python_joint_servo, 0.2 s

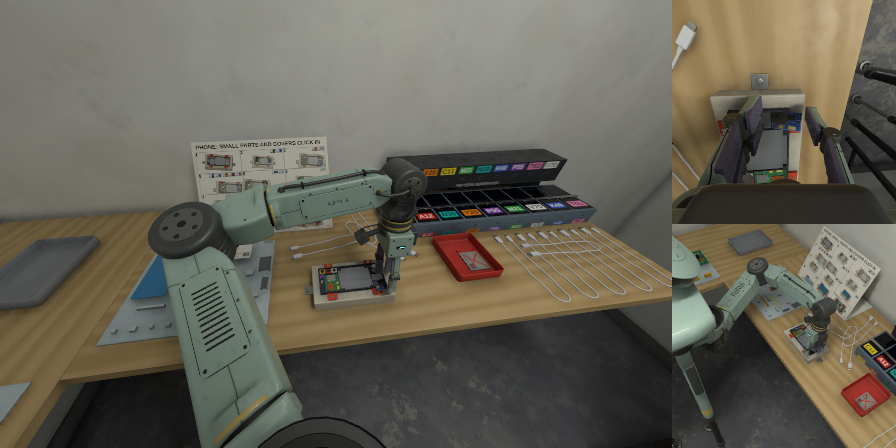R joints -33 101 80 115 -110 -95 7, 595 -187 65, -9 0 -100, -100 0 9, 50. Torso joints 596. Base. Camera 241 -12 518, 78 -11 -62, -14 -99 0
arm.servo_j([-0.580, 1.768, 1.388, 2.001, -1.916, -1.662, 0.118])
arm.gripper.move(0.050)
torso.move(0.596)
base.move(0.000, 0.000, 0.000)

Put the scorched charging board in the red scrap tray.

arm.servo_j([-0.580, 1.762, 1.395, 2.004, -1.908, -1.658, 0.117])
